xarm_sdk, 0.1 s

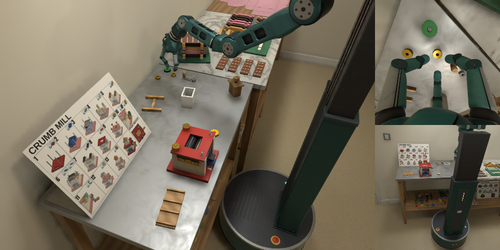R 642 -159 927, 0 -1 -100, -98 -18 0, 38, tips 0 -28 153, 23 14 152, -24 14 153. Base. Camera 89 965 1700, 28 -67 -69, -92 -39 0
arm.set_servo_cartesian([642.4, -159.1, 926.9, 179.9, -0.4, -79.7])
arm.set_gripper_position(221)
arm.move_thumb(0.0, -28.0, 152.6)
arm.move_index(23.4, 13.5, 152.3)
arm.move_middle(-23.8, 13.8, 152.6)
base.move(0.0, 0.0, 0.0)

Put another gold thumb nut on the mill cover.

arm.set_servo_cartesian([642.5, -159.2, 915.8, 179.8, -0.4, -79.7])
arm.set_gripper_position(223)
arm.move_thumb(0.0, -28.3, 152.6)
arm.move_index(23.9, 13.5, 152.4)
arm.move_middle(-23.8, 13.5, 152.3)
